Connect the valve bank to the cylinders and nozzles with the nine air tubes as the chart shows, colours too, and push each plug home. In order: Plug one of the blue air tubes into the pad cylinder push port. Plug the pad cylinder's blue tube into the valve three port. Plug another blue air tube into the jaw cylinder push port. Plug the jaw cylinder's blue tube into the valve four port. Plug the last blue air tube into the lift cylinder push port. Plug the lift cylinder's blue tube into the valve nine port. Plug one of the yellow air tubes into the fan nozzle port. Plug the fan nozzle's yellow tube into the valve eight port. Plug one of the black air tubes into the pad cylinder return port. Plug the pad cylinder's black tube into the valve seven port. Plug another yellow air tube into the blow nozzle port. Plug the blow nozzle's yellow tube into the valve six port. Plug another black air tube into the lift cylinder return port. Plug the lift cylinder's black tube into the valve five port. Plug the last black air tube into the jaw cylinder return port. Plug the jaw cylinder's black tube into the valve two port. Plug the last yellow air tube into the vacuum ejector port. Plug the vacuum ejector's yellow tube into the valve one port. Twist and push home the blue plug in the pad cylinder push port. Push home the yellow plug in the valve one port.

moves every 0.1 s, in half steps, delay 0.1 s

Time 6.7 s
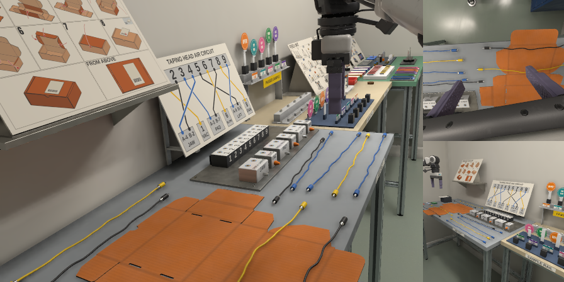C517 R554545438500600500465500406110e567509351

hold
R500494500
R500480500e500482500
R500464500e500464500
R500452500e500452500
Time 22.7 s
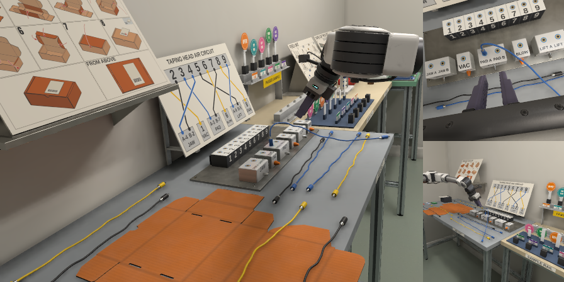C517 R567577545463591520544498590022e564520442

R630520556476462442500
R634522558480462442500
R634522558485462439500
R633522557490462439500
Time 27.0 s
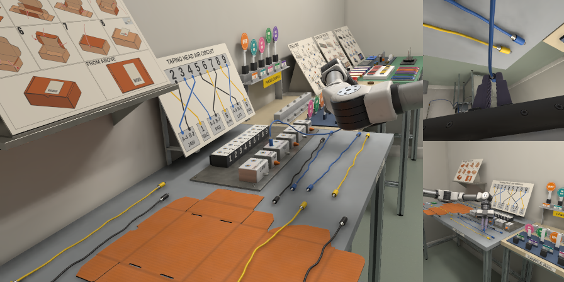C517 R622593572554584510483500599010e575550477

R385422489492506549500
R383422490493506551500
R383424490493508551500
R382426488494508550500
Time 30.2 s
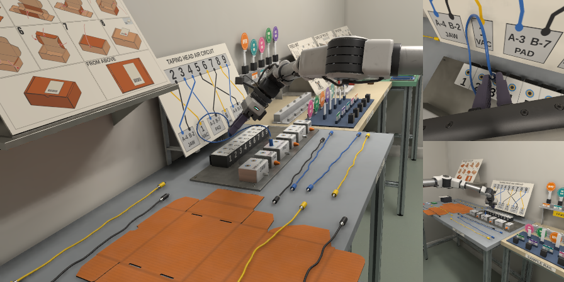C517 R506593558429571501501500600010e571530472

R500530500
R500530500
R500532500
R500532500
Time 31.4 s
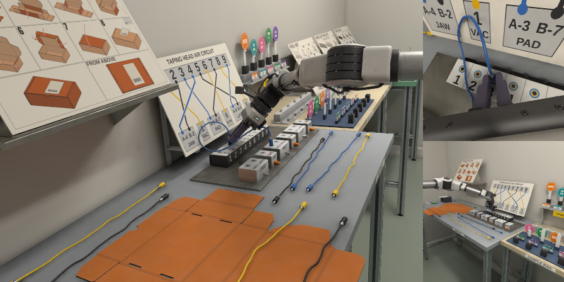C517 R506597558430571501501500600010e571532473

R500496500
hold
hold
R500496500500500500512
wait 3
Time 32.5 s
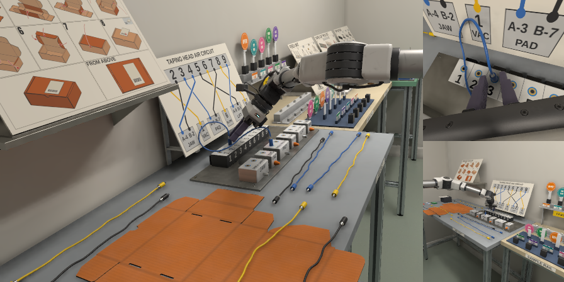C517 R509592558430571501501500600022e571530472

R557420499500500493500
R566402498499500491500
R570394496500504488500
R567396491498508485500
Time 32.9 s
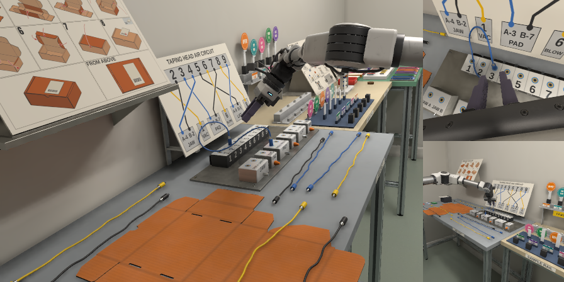C517 R521575558434575502502500600022e570518467

R558414476497520479500
R548438460494536474500
R536464439490554467500
R528484426487568461500
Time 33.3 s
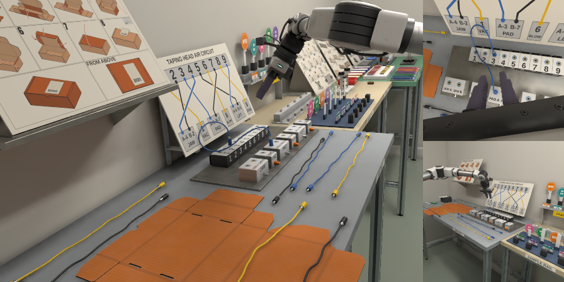C517 R532561550450586512526502597022e568509452

R523498417482576462500
R522504415478580462500
R524512419473582465500
R525524420467582468500
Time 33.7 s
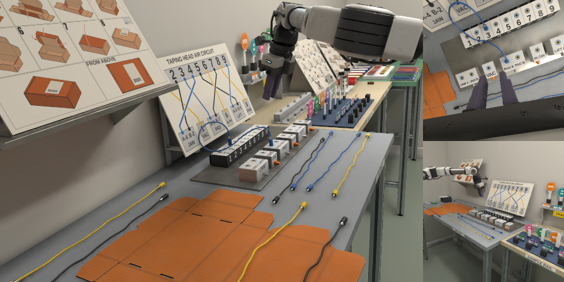C517 R536562533483597516573502568022e565513435

R526536425463582476500
R525548428458580480500
R526554429457580486500
R526556429456580491500
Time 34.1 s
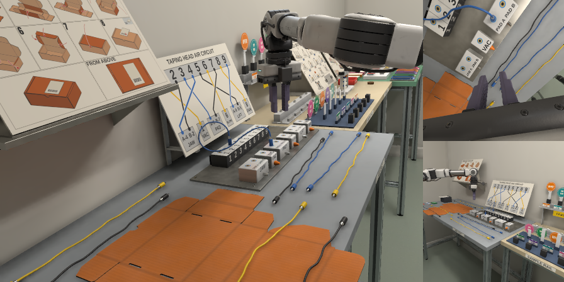C517 R542572516499599488600502510022e565516435

R528556428456580500500e503488501
R528556426456580507500e508466498
R526558425459574510500
R525558428467562510500
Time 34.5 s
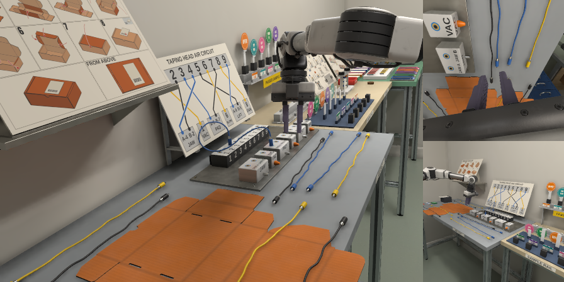C517 R547582503484592465592502461022e566512434

R524558430477544509500
R521552437486526508500
R516544449493514504500
R510530466
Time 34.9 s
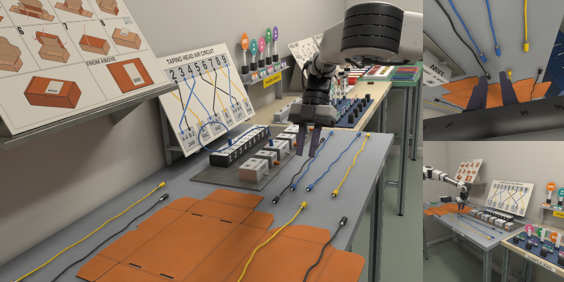C517 R551593490470587460580500440022e566512427

R505518481
hold
hold
hold
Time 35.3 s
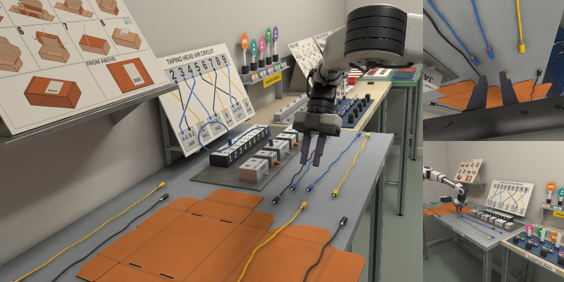C517 R552595487470587460580500440022e566513425

R500512500495498503500
R502526499487496510500
R503546501479496515500
R504558502473494518500
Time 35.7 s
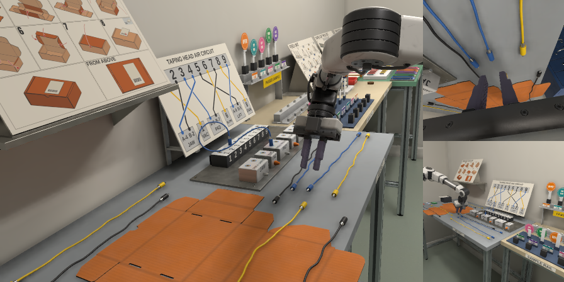C517 R552602487465579450581500442022e565515432

R504558502475494517500e496526581
R503546501484496512500e503510568
R502528499492498507500e502504536
R500516500e501502513
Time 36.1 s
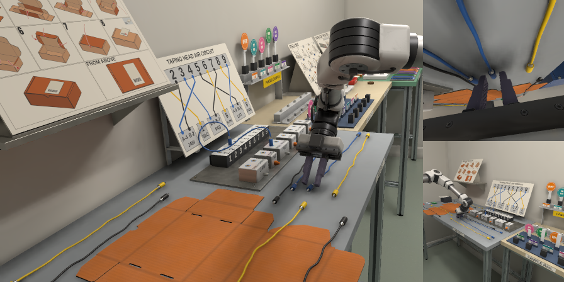C517 R553610487461571441583500444022e565519446

R500508500e500504504
hold
hold
R500504500500500500478
hold
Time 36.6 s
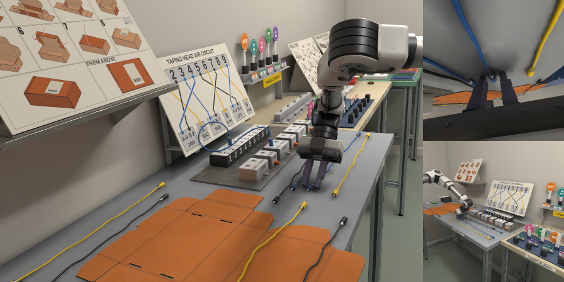C517 R553610487460571441583500444022e565519446

hold
R497504502502502499500
hold
hold
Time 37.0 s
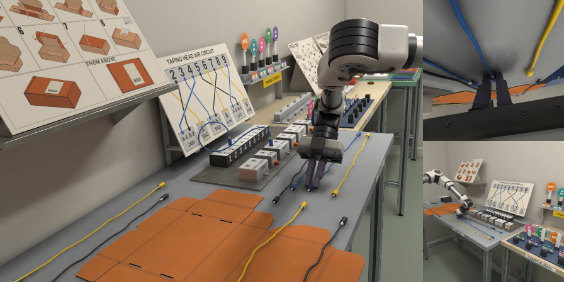C517 R553610487460570441583500444010e565519446

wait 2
R497494499
R496482498502498499500
R491466484503488498500
R482454469508474498500
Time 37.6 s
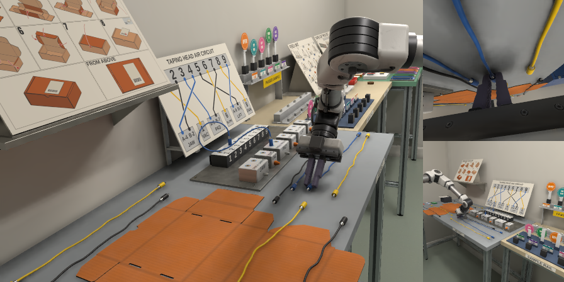C517 R552608487461571441583500445010e565517444

R468452449513456495500
R455456436518440494500
R451464440526432494500
R458470460538432494500
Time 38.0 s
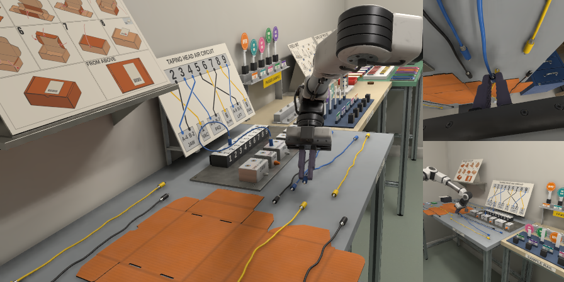C517 R545599476484578440597501477010e566512428

R465476492550438499500
R474478522559444505500
R481480543563450512500
R485480553567452519500
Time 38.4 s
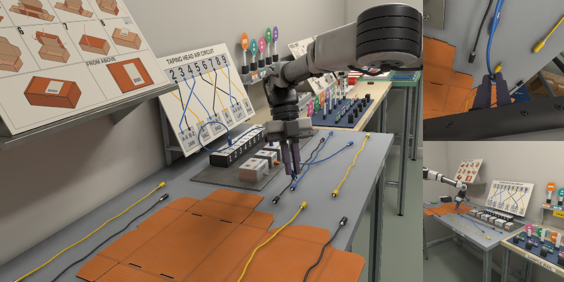C517 R538594476505596471598502521010e569514409

R487480556566454526500
R487482556564454530500e531528415
R488484558561454536500e531526426
R488486558558454540500e527526440
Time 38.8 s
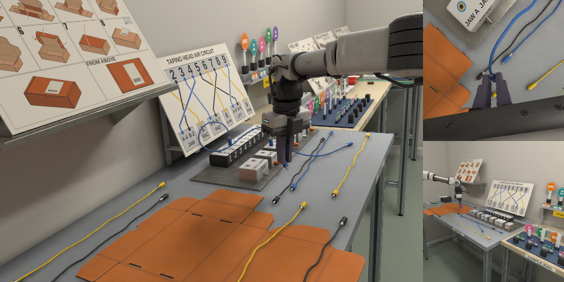C517 R535590487488598516585502553010e575518392

R489486557553456543500e518530459
R488490555546460543500e503550482
R481498555536470537500
R470504552526478529500
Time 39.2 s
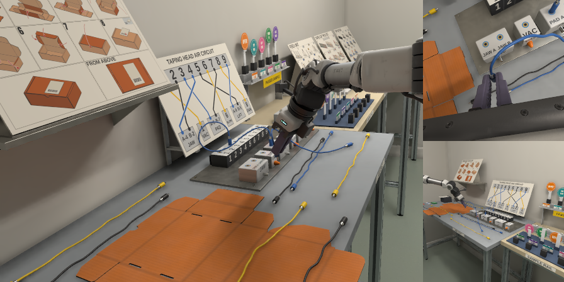C517 R532588500450577540563501578010e576527388

R463512545515486517500
R463518536
R471516526
R480510517
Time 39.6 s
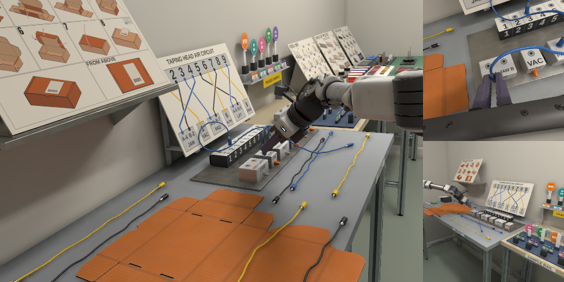C517 R525590507442571541558500582010e572535395

R490504506501500502500
hold
hold
hold
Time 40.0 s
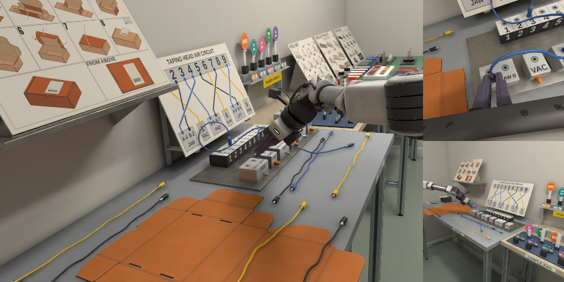C517 R523591508442570541558500582010e572536395

hold
hold
R501502502
hold
R500502500
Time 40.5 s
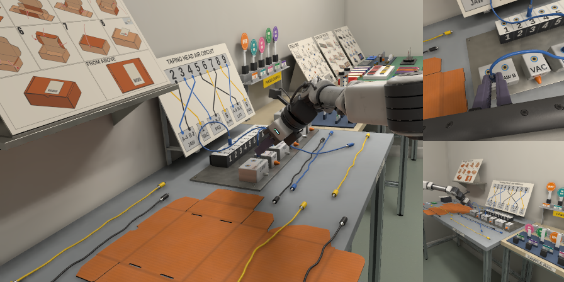C517 R523591509442570541558500582010e572536395

hold
hold
R485502502
R468506505e494494510
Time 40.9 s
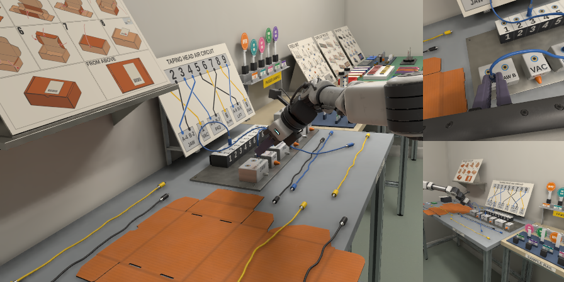C517 R522592509442570541558500582010e572536396

R461512504503500501500
R465518504
R478522501
R491526501
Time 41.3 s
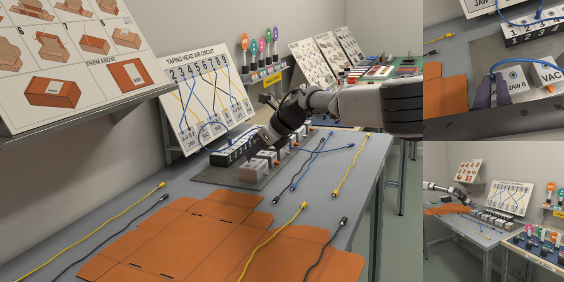C517 R515596510442570542558499581010e571538398

R500526500
R500528500
R500532500
R500532500
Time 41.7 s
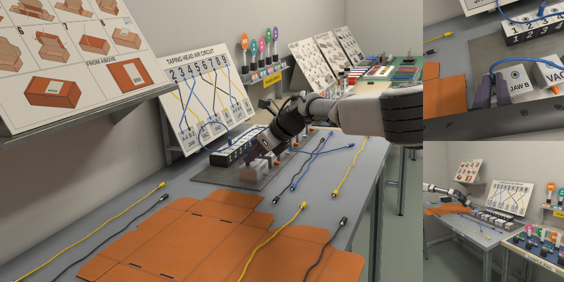C517 R516598510441568543558500581010e571541398

R500524500
hold
R499512498
R500500500
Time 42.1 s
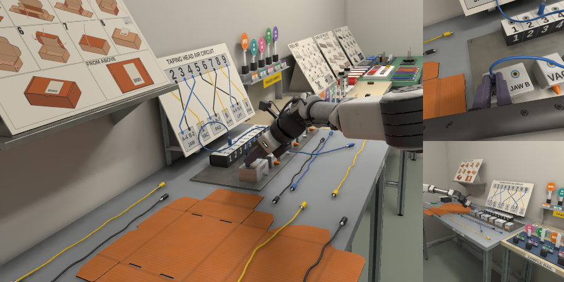C517 R516598510440568543558500581010e571541397

R500496500
hold
hold
R500496500500500500512
hold
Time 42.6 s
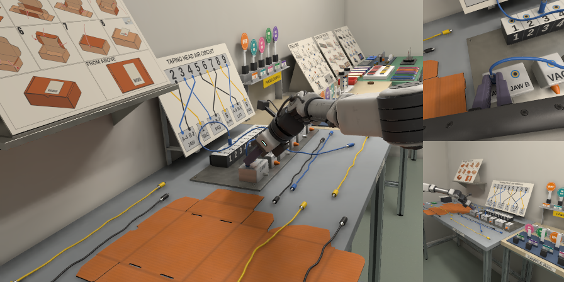C517 R515598510442570542558500581010e571540398

hold
hold
R502500499
R508492493
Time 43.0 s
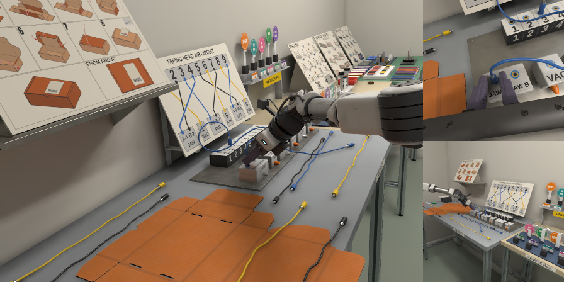C517 R516598510442570542558500581022e571540398

R516480488
R529456478496500498500
R544434472493500492500
R560420472490498487500e514416480
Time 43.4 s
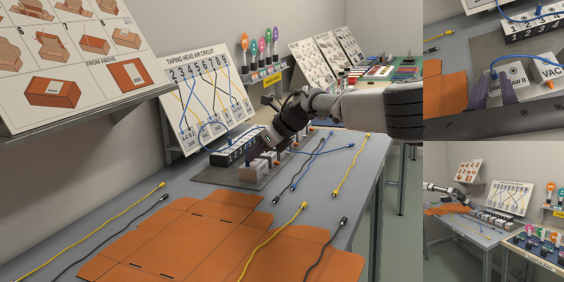C517 R520591506442571541558500582022e573533394

R570420480486492480500e507412500
R578440507483482471500e489424544
R587466537481472463500
R597496566478462455500
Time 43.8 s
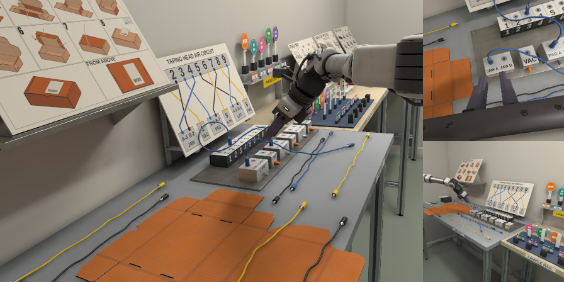C517 R534577505452583529550499586022e571518401

R604512583480454449500
R609520591484450445500
R610520593487450443500
R613522594492448440500
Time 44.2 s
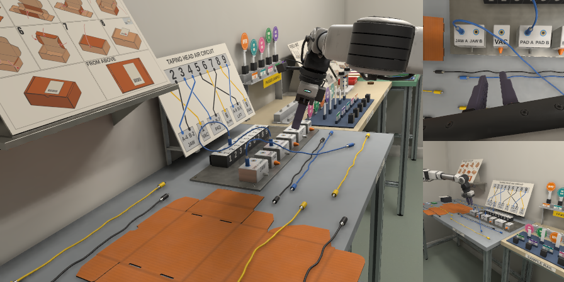C517 R555579522479598506519498598022e564519431

R616524595499448438500
R618526595505446437500
R617526594510446438500
R610530589514452445500
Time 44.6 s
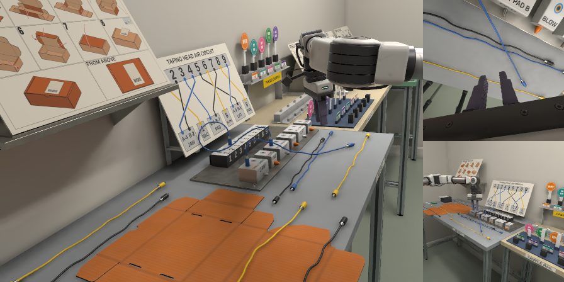C517 R583585544526596507475499597022e564531448

R599536581514460457500
R582542568512474472500
R564542553508486486500e510552529
R539534535506494494500e508534521
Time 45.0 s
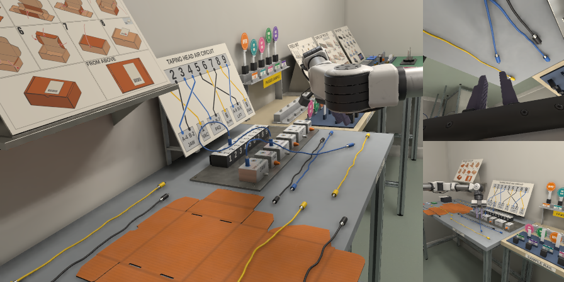C517 R599592557543588520456501590022e565544455

R523524519
R507512508
R504504502
hold
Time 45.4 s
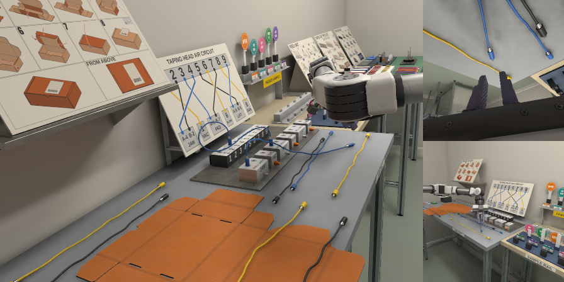C517 R604596560544587523455500589022e566546457

hold
R498510501503500494500
R498524501506500487500
R498544501512498477500
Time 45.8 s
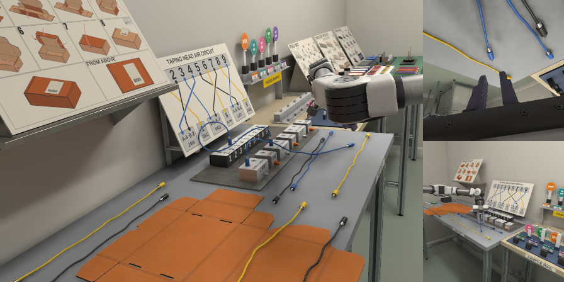C517 R604599561548584524455500589022e566549455

R498554501515498470500
R497554502514498473500
R498546501510500482500
R500530500506500490500
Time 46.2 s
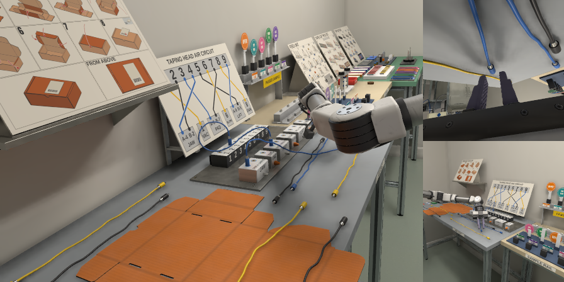C517 R604609561562572532454500589022e569564451

R500518500
hold
hold
R500502500499500503478
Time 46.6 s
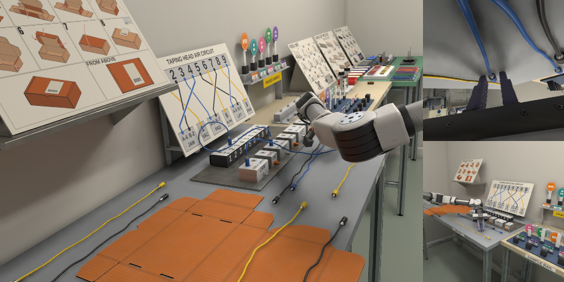C517 R604611561563570533454500589022e569566451

hold
R500502500500500500500
hold
hold
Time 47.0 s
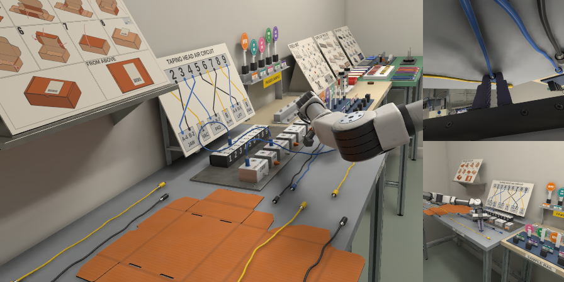C517 R604611561563571533454500589010e569566450

hold
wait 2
R501492502
R498478501499500503500
R489456502496502509500
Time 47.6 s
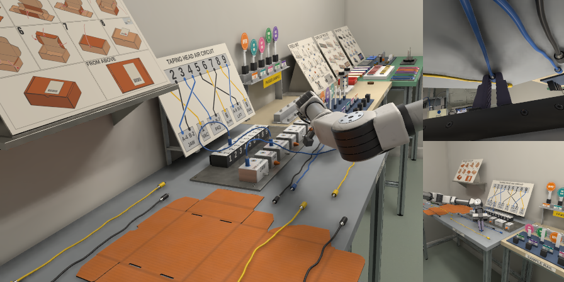C517 R603610561563571532454500589010e569564451

R476438502493504516500
R454424504488510528500
R433416504481514539500
R420408505478516550500
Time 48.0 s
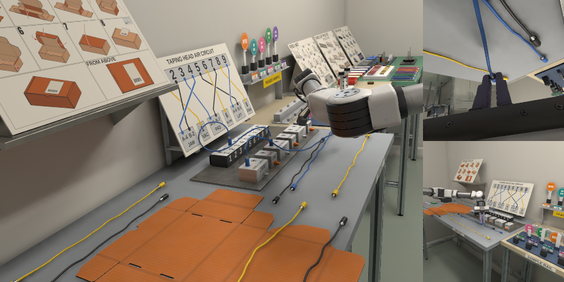C517 R594595562550584523460499591010e566547457

R411406506478518557500e513374562
R404406505478520561500e524384560
R399408506479520563500
R391416508481520567500
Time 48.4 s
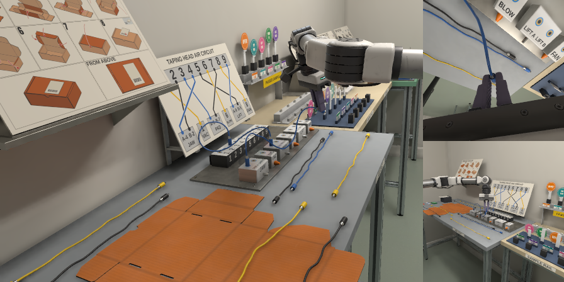C517 R575575563513599505473499596010e570522469

R382430509483522570500
R368452508487522573500
R361474507490522573500
R358496507491520572500
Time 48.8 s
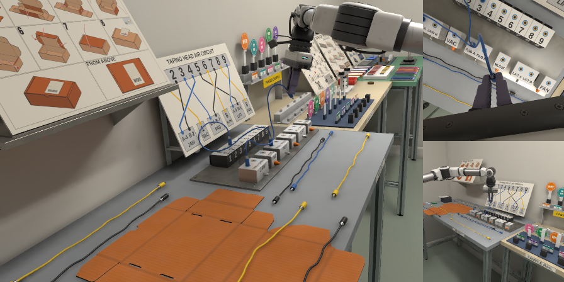C517 R549563565464593497488499599010e576509476

R367512506494520566500
R392538505498516552500
R420562503499512538500
R450580501500508521500
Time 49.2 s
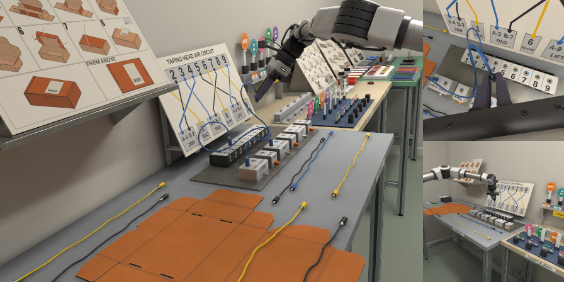C517 R526569566432573500500500600010e576511476

R473582502500504507500
R488566500
R496544500500500500500
R497522499
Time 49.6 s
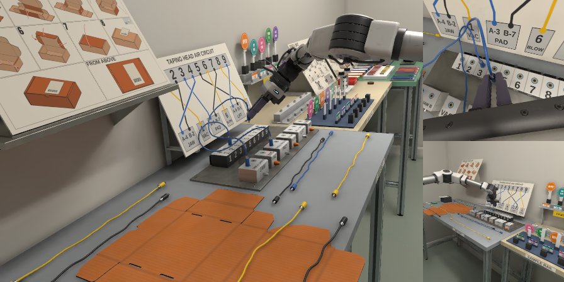C517 R522582566429570501501500600010e575518478

hold
hold
hold
hold
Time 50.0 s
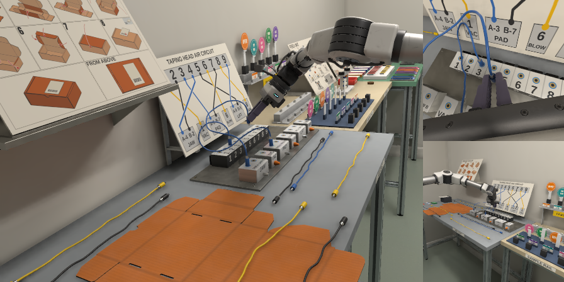C517 R522583566429570501501500600010e575519478

hold
hold
hold
hold
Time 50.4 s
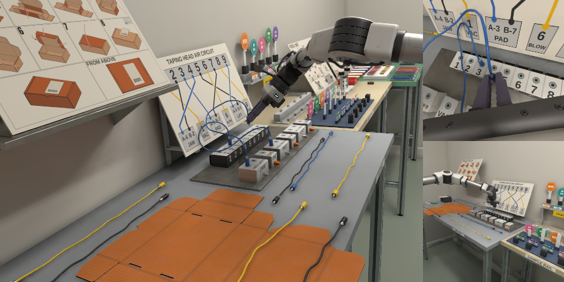C517 R522583566429571501501500600010e575519478

R484504500
R467510499
R450518497501500502500
R443526498
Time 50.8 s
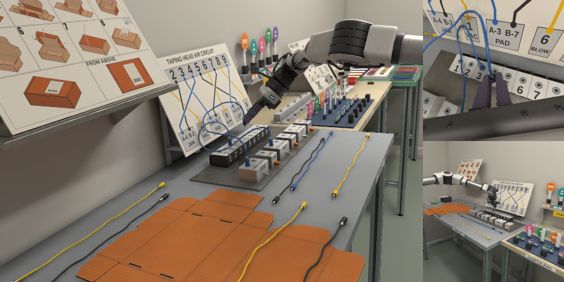C517 R516585566429570501501500600010e575522478

R456538500
R478546501
R494544501
R498538501
